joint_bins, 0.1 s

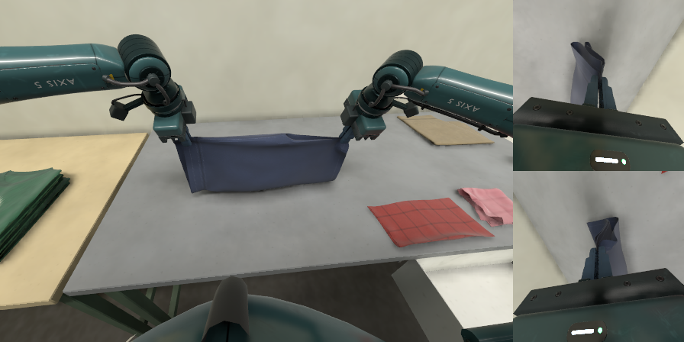R joints 95 58 -87 99 -103 78 -48, 554 -301 1041, 42 0 -91, -91 0 -42, 3. L joints 110 33 -103 97 -94 74 -26, 549 122 1066, 40 -2 -92, 92 0 40, 5. Torso joints 405. Base. Head -6 42. Camera 112 -9 1339, 74 -8 -67, -10 -99 0

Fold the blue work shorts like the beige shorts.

128 128 128 128 128 128 128 13 128 128 128 128 128 128 128 0 128 128 128 128 128 128
